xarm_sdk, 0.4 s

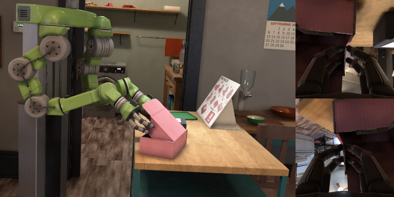R 501 -109 969, 86 -1 -52, 4 100 6, 0, tips 18 -9 146, 18 5 146, -18 7 146, -18 -8 146. L 500 95 969, 86 1 -51, -4 100 -6, 5, tips 18 10 147, 18 -11 146, -18 -10 147, -18 10 147. Base. Camera 976 -1470 1364, -34 92 -18, 93 35 6
right.set_servo_cartesian([500.9, -109.1, 968.5, 173.2, 58.6, 171.6])
right.set_gripper_position(0)
right.move_thumb(18.4, -9.2, 145.8)
right.move_index(18.4, 5.0, 146.0)
right.move_middle(-18.4, 6.7, 146.1)
right.move_ring(-18.4, -7.5, 146.4)
left.set_servo_cartesian([500.1, 94.8, 968.6, -173.9, 58.8, -172.3])
left.set_gripper_position(32)
left.move_thumb(18.3, 10.0, 147.4)
left.move_index(18.4, -10.8, 146.5)
left.move_middle(-18.4, -10.4, 147.0)
left.move_ring(-18.4, 9.8, 147.2)
base.move(0.0, 0.0, 0.0)

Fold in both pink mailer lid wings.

right.set_servo_cartesian([501.0, -108.9, 968.3, 173.2, 58.6, 171.7])
right.set_gripper_position(1)
right.move_thumb(18.5, -1.1, 142.3)
right.move_index(18.4, -5.2, 141.0)
right.move_middle(-18.4, -4.2, 141.1)
right.move_ring(-18.4, 5.2, 140.5)
left.set_servo_cartesian([500.4, 94.7, 968.5, -173.8, 58.9, -172.2])
left.set_gripper_position(353)
left.move_thumb(18.3, 36.0, 145.9)
left.move_index(18.4, -35.2, 146.4)
left.move_middle(-18.4, -33.6, 146.9)
left.move_ring(-18.4, 33.3, 146.6)
base.move(0.1, -0.1, 0.0)
